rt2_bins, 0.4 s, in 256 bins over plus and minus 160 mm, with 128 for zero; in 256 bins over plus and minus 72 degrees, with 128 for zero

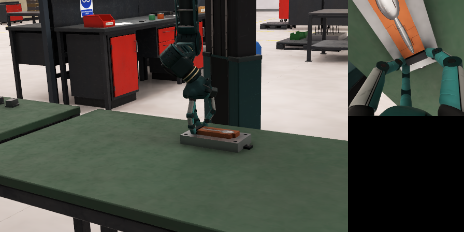R 144 195 47, -4 6 -100, 87 -48 -6, 31, tips 0 -9 154, 47 27 153, -8 4 153. Base. Camera 958 1482 497, -47 -84 -26, -87 49 -4

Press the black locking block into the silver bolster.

0 128 128 128 128 128 128 168 128 116 128 156 145 129 119 133 129 128 128 128
